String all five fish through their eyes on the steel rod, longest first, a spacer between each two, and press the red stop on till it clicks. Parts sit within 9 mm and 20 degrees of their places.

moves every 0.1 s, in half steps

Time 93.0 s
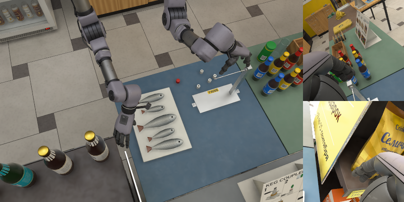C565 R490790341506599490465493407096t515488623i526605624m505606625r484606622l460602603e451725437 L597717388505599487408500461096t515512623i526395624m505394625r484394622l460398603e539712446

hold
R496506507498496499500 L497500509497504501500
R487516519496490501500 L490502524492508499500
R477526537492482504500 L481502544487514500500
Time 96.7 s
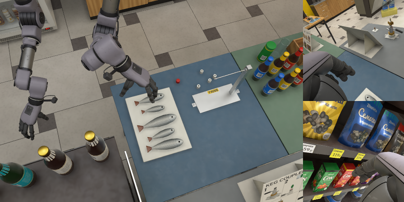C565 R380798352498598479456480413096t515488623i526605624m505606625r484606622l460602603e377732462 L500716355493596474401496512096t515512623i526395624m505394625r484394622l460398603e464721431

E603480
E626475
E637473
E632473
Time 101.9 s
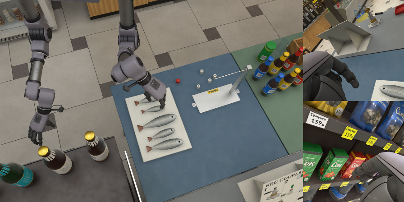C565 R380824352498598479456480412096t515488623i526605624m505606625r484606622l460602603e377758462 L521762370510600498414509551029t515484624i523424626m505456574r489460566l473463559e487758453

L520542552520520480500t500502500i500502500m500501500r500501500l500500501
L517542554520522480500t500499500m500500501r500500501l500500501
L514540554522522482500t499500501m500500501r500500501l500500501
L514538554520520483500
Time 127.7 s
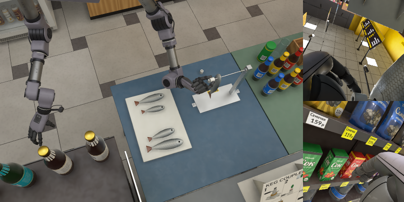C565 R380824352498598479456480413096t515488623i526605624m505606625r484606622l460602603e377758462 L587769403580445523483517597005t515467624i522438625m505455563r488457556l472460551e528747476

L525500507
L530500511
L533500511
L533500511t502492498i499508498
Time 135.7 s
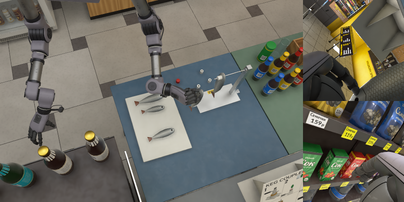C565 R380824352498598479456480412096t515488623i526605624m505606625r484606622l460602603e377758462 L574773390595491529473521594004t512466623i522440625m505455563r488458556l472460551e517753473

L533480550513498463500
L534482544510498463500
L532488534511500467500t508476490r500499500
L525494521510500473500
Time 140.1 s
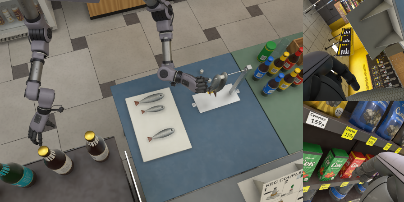C565 R380824352498598479456480413096t515488623i526605624m505606625r484606622l460602603e377758462 L586783407597509523476527593021t515479625i523429626m505456574r489459566l473462559e528745489

L477570554487506534500
L482564564487504534500
L489558570490504534500
L499550570493504535500
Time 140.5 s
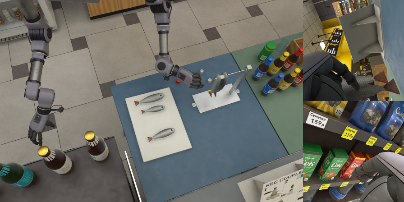C565 R380824352498598479456480412096t515488623i526605624m505606625r484606622l460602603e377758462 L582799420592535517472529591021t515479625i523429626m505456574r489459566l473462559e527741500

L512544568493502535500
L526538557493500535500
L539536551494500536500
L551534540496500535500
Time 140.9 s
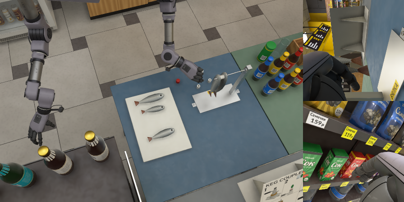C565 R380824352498598479456480412096t515488623i526605624m505606625r484606622l460602603e377758462 L587809433580559513466526590021t515479625i523429626m505456574r489459566l473462559e534731509

L559534531497498534500
L560536521496494535500
L558536512497494534500
L543530506498494528500
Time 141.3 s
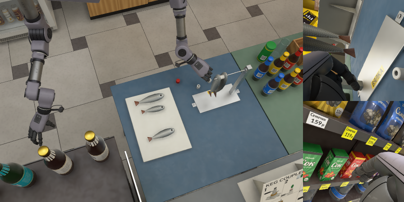C565 R380824352498598479456480412096t515488623i526605624m505606625r484606622l460602603e377758462 L599817438562578514457518589021t515479625i523429626m505456574r489459566l473462559e544724506

L527522503499494523500
L510512500501496514500
L503504500
hold
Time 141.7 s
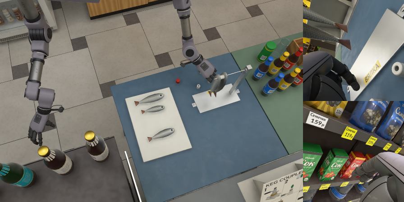C565 R380824352498598479456480413096t515488623i526605624m505606625r484606622l460602603e377758462 L602821438552584515453513587021t515479625i523429626m505456574r489459566l473462559e546723503

L500500500
L502502499t500498500i500501500
L506520498499500498500t500494500i499505500
L512544499
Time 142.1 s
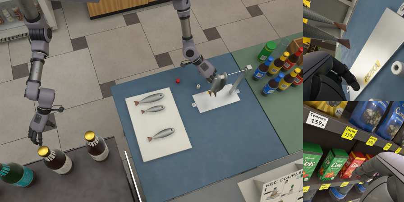C565 R380825352498598479456480413096t515488623i526605624m505606625r484606622l460602603e377758462 L602821438552584515453514587020t515478625i523429626m505456574r489459566l473462559e544725502

L511550502t500494500i499505500
L510538503t500495500i499505500
L508520504t500495500i499505500
L502508503t500495500i499506500
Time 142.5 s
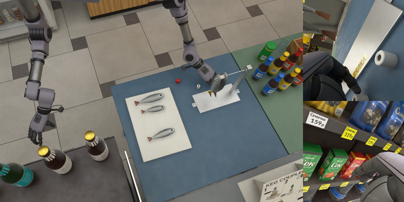C565 R380824352498598479456480413096t515488623i526605624m505606625r484606622l460602603e377758462 L605831439553584515453514587009t515470625i522437626m505456574r489459566l473462559e541732497

L500502500t500495500i499506500
Lt501497499i500504499
Lt501493497i499507497m500500498r500500498l500500498
Lt502488496i499511495m500500497r500500497
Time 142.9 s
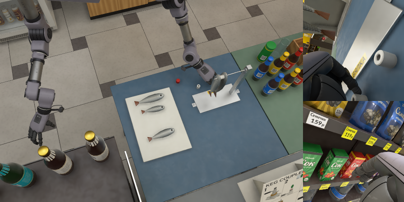C565 R380825352498598479456480413096t515488623i526605624m505606625r484606622l460602603e377758462 L605831439553584515453514587006t514469625i522439626m505456574r489459566l473462559e541732497

Lm500500497l500500497
Lt502488497i499511496m500500497r500500497
Lm500500497r500500497l500500498
L497490500500502493500m500500497l500500498
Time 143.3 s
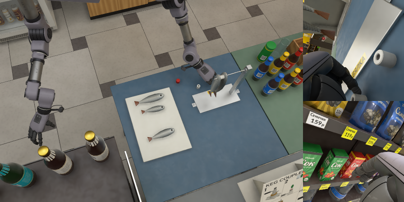C565 R380824352498598479456480413096t515488623i526605624m505606625r484606622l460602603e377758462 L605831439553584515453514587005t514468624i522439625m505456570r489459562l473462556e541732497

L493478500500504483500m500500497r500500497l500500498
L483466497501504474500
L474456494501504467500m500500497r500499497l500499498
L465450488503504463500
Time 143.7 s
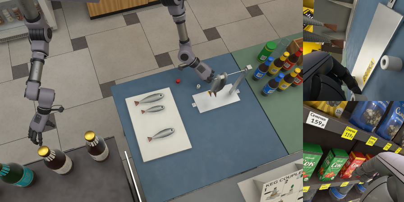C565 R380824352498598479456480413096t515488623i526605624m505606625r484606622l460602603e377758462 L602823438567573513459521588005t514468624i522439625m505456567r488459558l473462554e539732501

L460448485506502461500t503489497m500500497r500499498l500499498
L458450479508500463500
L457450474509500461500
L458450469511500460500m500499499r500499499l500499499
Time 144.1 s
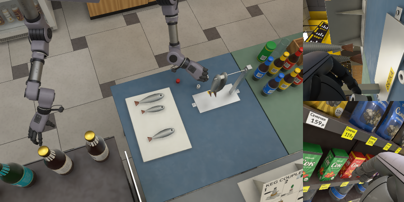C565 R380824352498598479456480413096t515488623i526605624m505606625r484606622l460602603e377758462 L594812434584551516466527590005t514468624i522439625m505456564r488458557l473461552e533735504

L460448465512498462500
L463448462510498463500
L466448460510498463500
L470448458513496463500
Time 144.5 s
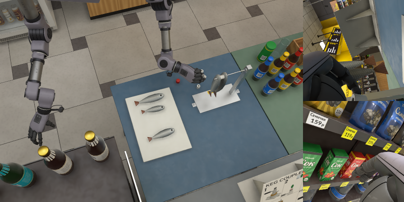C565 R380824352498598479456480413096t515488623i526605624m505606625r484606622l460602603e377758462 L587801427594528520472528592006t514468624i522439625m505455563r488457556l472460551e526741501

L473448453513496463500
L478448452512496465500
L481448450510496463500
L487450451513496463500
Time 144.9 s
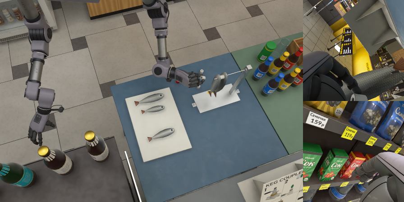C565 R380824352498598479456480413096t515488623i526605624m505606625r484606622l460602603e377758462 L581787416597496525477526594006t514468624i522439625m505455563r488457556l472460551e523747493

L489450451513496463500
L493452453512496465500
L497456455513496466500
L504462460514496465500
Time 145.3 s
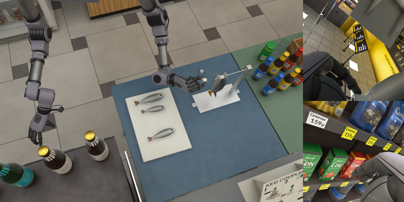C565 R380824352498598479456480413096t515488623i526605624m505606625r484606622l460602603e377758462 L579775406591468526480522596006t514468624i522439625m505455563r488457556l472460551e522749483

L509466469514496465500
L513478481512498472500
L514488492509498479500
L510496497506498488500
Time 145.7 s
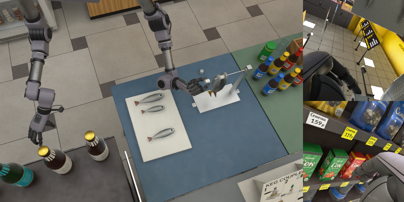C565 R380824352498598479456480413096t515488623i526605624m505606625r484606622l460602603e377758462 L581769401582449524482518597006t514468624i522439625m505455563r488457556l472460551e525749476

hold
L501500502
hold
hold
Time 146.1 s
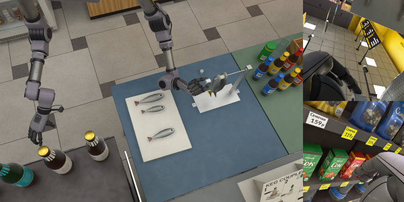C565 R380825352498598479456480413096t515488623i526605624m505606625r484606622l460602603e377758462 L582769401580445524482516597006t514468624i522439625m505455563r488457556l472460551e525749475

hold
L512500503
L523500508
L524500510
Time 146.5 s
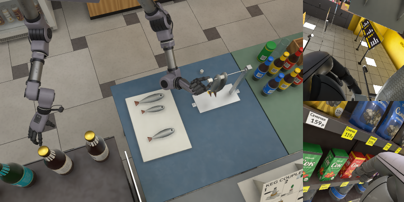C565 R380824352498598479456480413096t515488623i526605624m505606625r484606622l460602603e377758462 L584769402580446524482517597006t514468624i522439625m505455563r488457556l472460551e526748475

L517500507
L516502506
L519500506
L525500507
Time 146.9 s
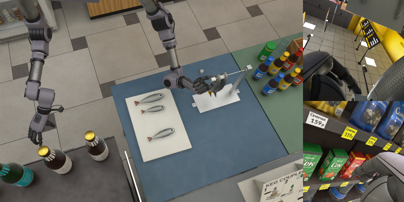C565 R380824352498598479456480413096t515488623i526605624m505606625r484606622l460602603e377758462 L588769403580445524482517597006t514468624i522439625m505455563r488457556l472460551e528747475

L530500511
L533500511
L533500511t502491498i499508498
L522500506t501497499i500503499
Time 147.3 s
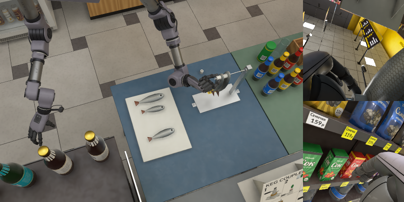C565 R380825352498598479456480413096t515488623i526605624m505606625r484606622l460602603e377758462 L595769406580445524482517597006t514468624i522439626m505455563r488457556l472460551e531745475

L510500503t500501500i500500499
Li500500499
Lt500501500i500499500
Lt500501500
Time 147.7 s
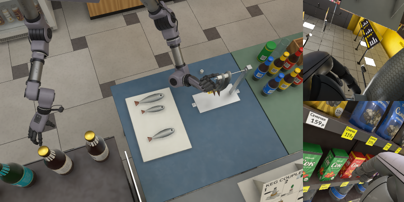C565 R380824352498598479456480413096t515488623i526605624m505606625r484606622l460602603e377758462 L596769406580446524482517597009t514470624i522437625m505455563r488457556l472460551e532745475

Lt500503500i500497500
Lt501507500i501494500m500501503r500501503l500501502
Lt501509500i501491500m500501507r500502506l500501504
Lm500502507r500503507l501502505
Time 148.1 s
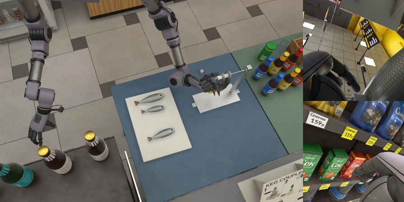C565 R380824352498598479456480413096t515488623i526605624m505606625r484606622l460602603e377758462 L596769406580446524482516597019t515477624i523430625m505457568r488459560l473461554e532745475

Lm500500506r500501506l500501505
L499500498i500498500m500500505r500500504l500501504
L487504495499502508500r500500503
L469512491496502518500
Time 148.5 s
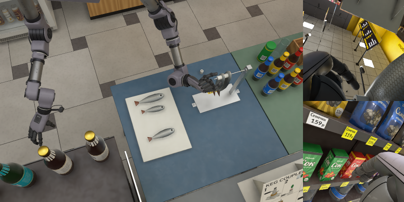C565 R380824352498598479456480413096t515488623i526605624m505606625r484606622l460602603e377758462 L594770405583449524482517597022t515480624i523427625m505457574r489460565l473463559e531745476

L452522488494500526500l500500501
L442530485492500533500
L438532486490500534500
L436534487488500535500
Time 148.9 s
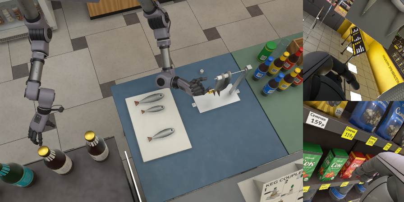C565 R380824352498598479456480413096t515488623i526605624m505606625r484606622l460602603e377758462 L584776403591469526478518596023t515480624i523427625m505457574r489460566l473462559e524749479

L437536494487500534500
L436538497487500534500
L437536501490500534500
L435536502488500535500
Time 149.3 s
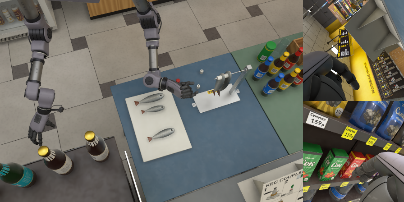C565 R380824352498598479456480413096t515488623i526605624m505606625r484606622l460602603e377758462 L568786402596500528472520594023t515480624i523427625m505457574r489460566l473462560e513753482

L436536507487500534500
L435534509488500535500
L437534511488498535500
L438534513487498534500
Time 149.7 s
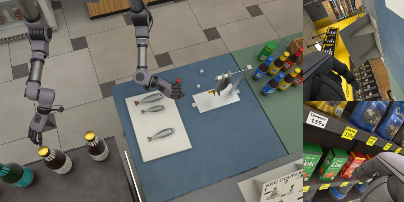C565 R380825352498598479456480413096t515488623i526605624m505606625r484606622l460602603e377758462 L554795404592528528466521592023t515480624i523427625m505457574r489460566l473462560e503755487

L439534514487500534500
L438534517488500535500
L443534516490500534500
L444534515488500535500
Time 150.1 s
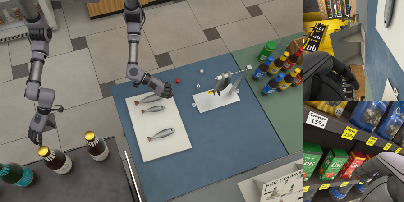C565 R380824352498598479456480413096t515488623i526605624m505606625r484606622l460602603e377758462 L540804407581553524461519590023t515480624i523427625m505457574r489460566l473462560e493755493

L446536517488500535500
L450538519488498535500
L458540518488498535500
L468540513488500535500
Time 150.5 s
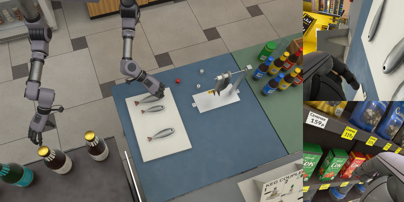C565 R380824352498598479456480413096t515488623i526605624m505606625r484606622l460602603e377758462 L529813410564575519455516588023t515480624i523427625m505457574r489460566l473462560e486754499

L483536510489500530500
L493530507492500523500
L500516503
L500504500498500504500
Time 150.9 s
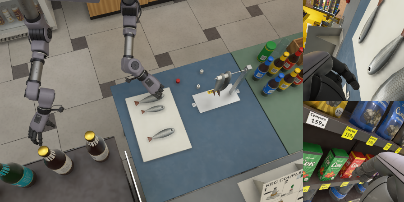C565 R380825352498598479456480413096t515488623i526605624m505606625r484606622l460602603e377758462 L527819412553583515453514587023t515480624i523427625m505457574r489460566l473462560e488753502

hold
L500500500
hold
hold
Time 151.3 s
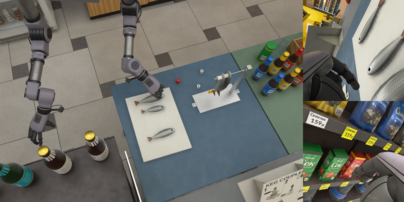C565 R380824352498598479456480413096t515488623i526605624m505606625r484606622l460602603e377758462 L527819411553584515453514587023t515480624i523427625m505457574r489460566l473462560e488753502

hold
hold
L508526501t500499500
L516548501500502500500t500496500i499504500
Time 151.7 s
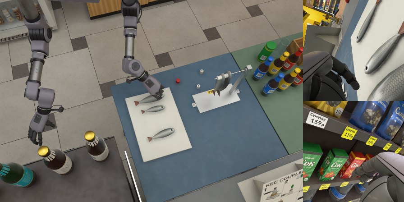C565 R380824352498598479456480413096t515488623i526605624m505606625r484606622l460602603e377758462 L528821411553584515453514587023t515480624i523427625m505457574r489460566l473462560e489753501

L516548501t500495500
L511538502t500495500
L505520504t500496500i499504500
L501506502t500502500i499504500
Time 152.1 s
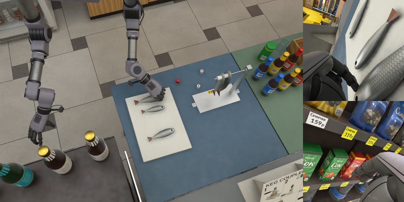C565 R380824352498598479456480413096t515488623i526605624m505606625r484606622l460602603e377758462 L530829412553584514454514588014t514474624i522432625m505457574r489460566l473462560e491754498

Li500504500
Lt501503500i500504500
Li500504500
Li499504500
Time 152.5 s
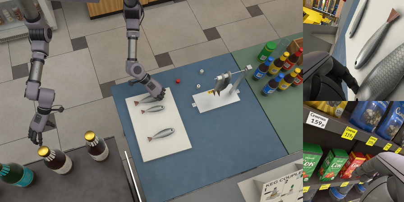C565 R380824352498598479456480413096t515488623i526605624m505606625r484606622l460602603e377758462 L530829412553584514454514588013t514475624i522437626m505457574r489460566l473462560e491754498

Li499505500
Li499505500
Li499505500
Li499505500
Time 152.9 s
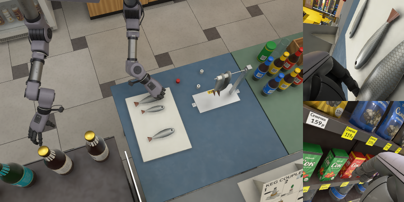C565 R380824352498598479456480413096t515488623i526605624m505606625r484606622l460602603e377758462 L530829412553584514454514588011t514475624i521442626m505457574r489460566l473462560e491754498

Lt501500500i500502499
Lt502491499i500508497m500500499r500500499l500500499
Lt503483496i499515493m500500497r500500497l500500497
Lt503478494i498520491
